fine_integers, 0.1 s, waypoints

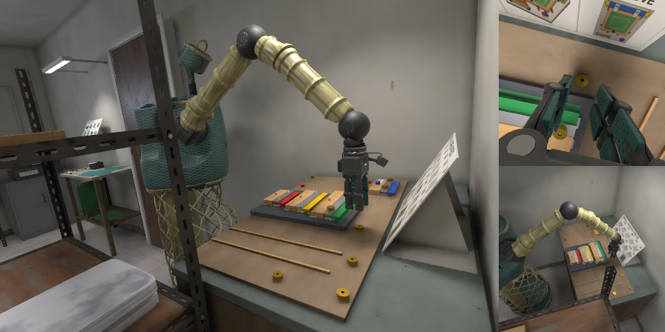R 744 -634 106, 0 0 -100, -52 -85 0, 36. Camera 563 -1425 404, -17 97 -19, 98 15 -12
74400,-63392,10607,-30220,8551,21,3550

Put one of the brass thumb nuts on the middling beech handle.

74564,-63453,9267,-30434,7770,-4,3551
